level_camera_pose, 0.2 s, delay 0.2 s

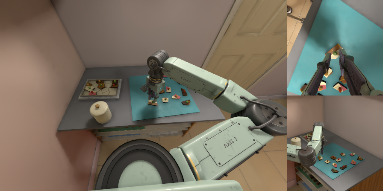R 57 478 374, 0 100 0, -60 0 80, 23. Base. Camera 539, 0 77 64, 100 0 0
R514619343500600500440500580023 B500500500

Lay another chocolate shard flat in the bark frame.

R515620343500600500439500579023
